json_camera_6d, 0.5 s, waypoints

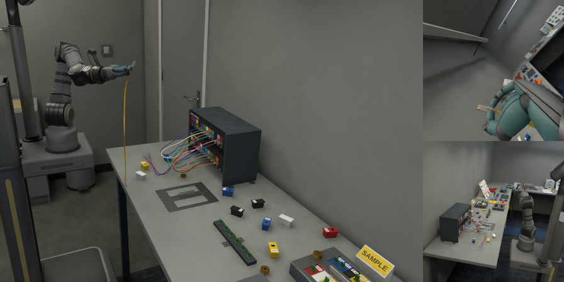R -269 -252 1148, 95 -23 21, 29 38 -88, 2, tips 14 28 90, 17 48 92, 6 37 53. Base. Camera 706, 5 -93 -36
{"arm": {"position": [-0.269, -0.252, 1.148], "rotation": [-0.122, -0.893, -0.432, 0.292, 0.384, -0.876], "gripper": 0.002, "thumb": [0.014, 0.028, 0.090], "index": [0.017, 0.048, 0.092], "middle": [0.006, 0.037, 0.053]}, "base": [0.000, 0.000, 0.000]}

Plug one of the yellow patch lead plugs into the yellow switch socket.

{"arm": {"position": [-0.254, -0.347, 1.328], "rotation": [-0.118, -0.911, -0.396, 0.239, 0.361, -0.901], "gripper": 0.000, "thumb": [0.014, 0.036, 0.087], "index": [0.017, 0.040, 0.087], "middle": [0.006, 0.037, 0.052]}, "base": [0.000, 0.000, 0.000]}
